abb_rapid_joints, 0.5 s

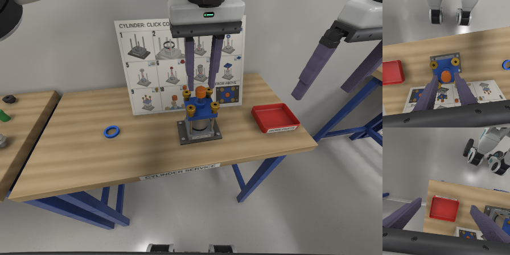R joints 123 54 -104 94 -70 102 -153, 455 -313 196, 0 0 -100, -21 98 0, 128. L joints 112 3 -91 66 -70 99 -105, 485 -22 191, 0 0 -100, -19 98 0, 42. Torso joints 280. Base. Head 0 50. Camera 147 1 424, 64 1 -77, 1 -100 0
T_ROB_R: MoveAbsJ [123.1,54.5,-104.1,93.7,-70.0,102.0,-153.1], vmax, fine, tool0;
T_ROB_R: g_MoveTo 128.0;
T_ROB_L: MoveAbsJ [111.6,2.7,-91.2,65.5,-70.2,98.8,-104.9], vmax, fine, tool0;
T_ROB_L: g_MoveTo 41.5;
Set_torso [279.6];
Set_base [0.0,0.0,0.0];
Set_head [0.5,50.3];

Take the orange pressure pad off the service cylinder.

T_ROB_R: MoveAbsJ [123.1,54.4,-104.1,93.6,-69.9,102.1,-153.1], vmax, fine, tool0;
T_ROB_L: MoveAbsJ [110.6,3.3,-93.5,67.7,-70.1,95.7,-104.2], vmax, fine, tool0;
Set_torso [278.8];
Set_base [-0.1,0.0,0.0];
